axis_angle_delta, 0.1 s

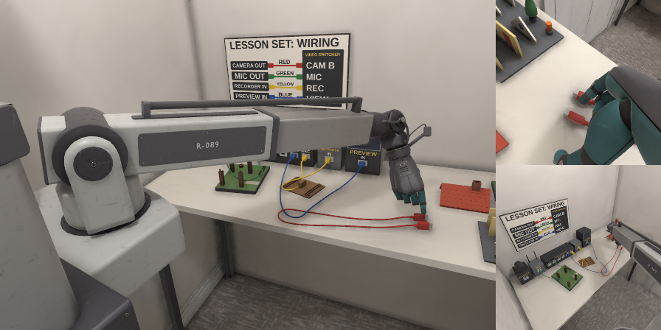R 689 -452 61, 42 -22 -88, -86 -41 -30, 43, tips 15 5 121, 15 90 121, 7 37 86, -8 32 78, -18 32 70. Base. Camera -246 -554 596, 73 53 -43, 56 -83 -8

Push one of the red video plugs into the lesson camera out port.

position: 0.0 0.3 -0.8; gripper: 4.3; thumb: 0.0 0.0 0.0; middle: 0.0 0.0 0.0; ring: 0.0 0.0 -0.1; little: 0.0 0.0 0.0
base: 0.0 0.0 0.0
